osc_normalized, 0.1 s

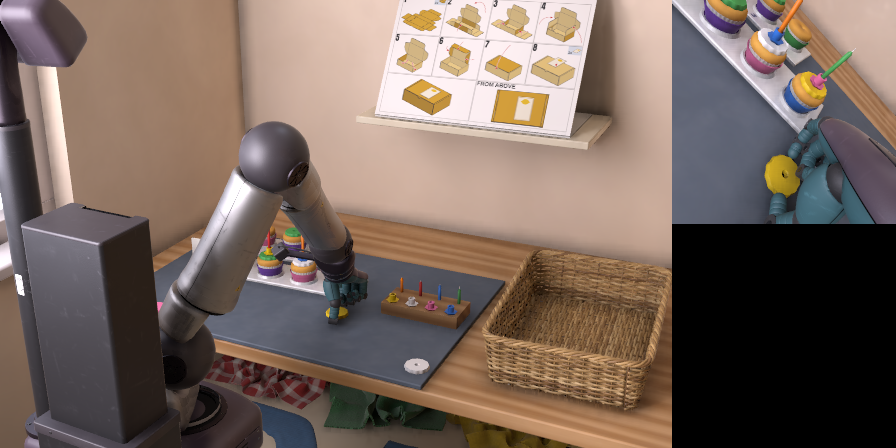R 496 -39 6, 1 0 -100, 96 28 1, 25, tips 16 19 106, 16 75 107, 6 44 74, -10 40 66, -21 39 60. Camera -892 -821 830, 81 46 -37, 49 -87 -2

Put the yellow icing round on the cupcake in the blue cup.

[0.000, 0.000, 0.000, 0.000, 0.000, 0.000, 0.58, 0.000, 0.000, 0.000, 0.000, 0.000, 0.000, 0.000, 0.000, 0.000, 0.000, 0.000, 0.000, 0.000, 0.000, 0.000]
